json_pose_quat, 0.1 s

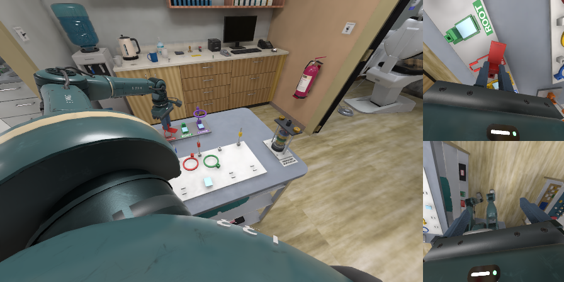R 351 -224 359, 0 0 -100, 0 -100 0, 110. L 321 642 93, -1 -1 -100, -88 -48 1, 20. Base. Head 46 44. Camera 86 60 546, 50 52 -69, 72 -69 0
{"right": {"position": [0.351, -0.224, 0.359], "rotation": [0.000, -1.000, 0.000, 0.000], "gripper": 0.110}, "left": {"position": [0.321, 0.642, 0.093], "rotation": [0.005, 0.859, -0.512, -0.001], "gripper": 0.020}, "base": [0.000, 0.000, 0.000], "head": [0.811, 0.767]}

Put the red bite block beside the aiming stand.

{"left": {"position": [0.328, 0.663, 0.089], "rotation": [0.005, 0.762, -0.647, -0.002], "gripper": 0.013}}
